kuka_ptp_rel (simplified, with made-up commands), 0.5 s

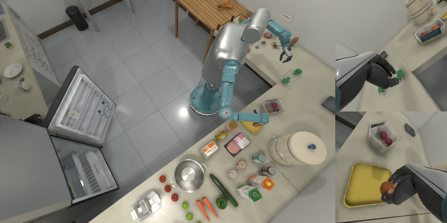R joints 25 59 -21 96 66 -67 -15, 467 -401 701, -16 -12 -98, 85 49 -20, 40, tips 15 19 124, 21 73 125, 4 74 125. L joints 58 64 -54 116 61 -53 19, 516 247 823, 13 -7 -99, -86 49 -14, 14, tips 15 -32 125, 21 -61 126, 4 -61 125. Torso joints 299. Base. Camera -55 -1005 1974, -19 31 -93, 92 39 -6

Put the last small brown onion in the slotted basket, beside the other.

R: PTP_REL {A1 14.11, A2 -9.76, A3 -6.30, A4 7.14, A5 -10.26, A6 -14.44, A7 19.69}
R: GRIP(24.9)
